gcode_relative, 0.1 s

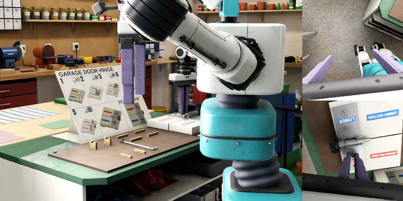R 247 -705 68, 1 0 -100, 75 66 0, 12. L 280 220 283, 0 0 -100, 0 -100 0, 128. Base. Camera 85 1201 437, 16 -97 -17, -99 -16 0

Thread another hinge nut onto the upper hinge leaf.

T1 G91 G1 X0.0 Y0.2 Z-0.7 A0.0 B0.0 C-11.4 S0.2
